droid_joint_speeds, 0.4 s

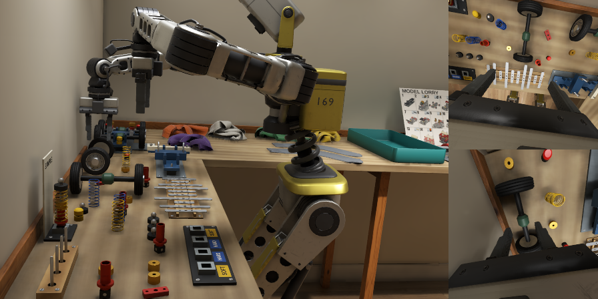R joints 97 18 -108 60 -75 80 -56, 568 -130 100, 0 1 -100, -100 -9 0, 48. L joints 103 36 -83 104 -76 102 -110, 411 122 235, 0 0 -100, 0 -100 0, 110. Torso joints 369. Base. Camera 291 1311 384, -8 -98 -21, -100 6 7

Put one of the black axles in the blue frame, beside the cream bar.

[-0.14, -0.02, -0.04, -0.02, -0.08, -0.14, 0.02, 0.58, 0.00, 0.00, 0.00, 0.00, 0.00, 0.00, 0.00, 0.00, 0.000, 0.000, 0.000, 0.000]
